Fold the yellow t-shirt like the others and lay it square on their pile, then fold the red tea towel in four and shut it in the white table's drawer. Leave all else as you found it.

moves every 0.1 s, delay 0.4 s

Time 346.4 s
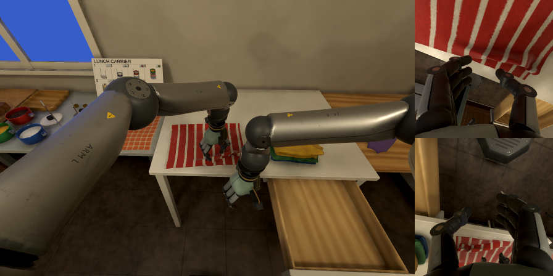C547 R529652322499600500406499467045t500468645i523530647m500531647r477530646e596553311 L508652373498600499594502533044t500532645i523470647m500470647r477470647e463552320 E502547

R499499498 B519552478
B521556477
B523560475
B523562474
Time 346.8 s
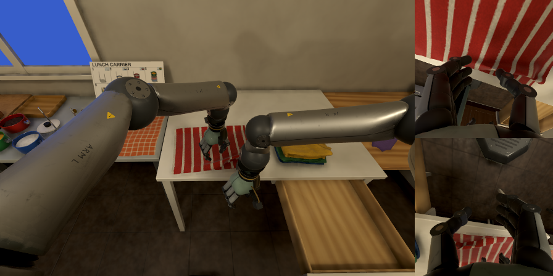C547 R529652322499600499406498467045t500468645i523530647m500531647r477530646e598553311 L508652373499600499594502533044t500532645i523470647m500470647r477470647e465552319 E502547

B524566473
B524565473
B525566472
B524565473
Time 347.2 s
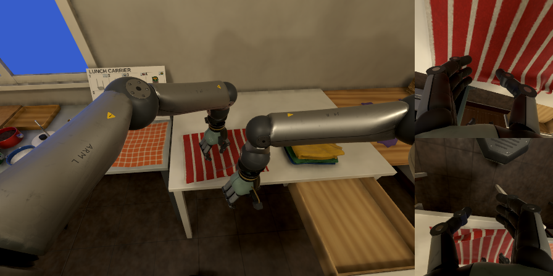C547 R529652323499600499406499467045t500468645i523530647m500531647r477530646e600553311 L508652373499600499594502533044t500532645i523470647m500470647r477470647e466552319 E502547

L499499499 B523563474
B523561475
B522558476
B520554477
